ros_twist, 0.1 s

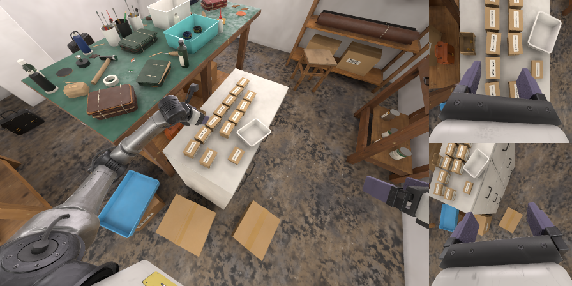R 470 -311 380, 57 33 -75, 42 -90 -8, 94. L 573 276 225, 64 -16 -75, -24 -97 0, 70. Base. Head 26 60. Camera 220 29 720, 45 22 -87, 43 -90 0

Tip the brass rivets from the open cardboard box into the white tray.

right_twist: {linear: {x: 0.000, y: 0.000, z: 0.000}, angular: {x: 0.00, y: 0.00, z: 0.00}}
right_gripper: {position: 0.094}
left_twist: {linear: {x: 0.127, y: 0.119, z: -0.134}, angular: {x: 0.06, y: 0.15, z: 0.17}}
left_gripper: {position: 0.070}
cmd_vel: {linear: {x: 0.000, y: 0.000}, angular: {z: 0.00}}
head: {pan: 0.00, tilt: 0.00}
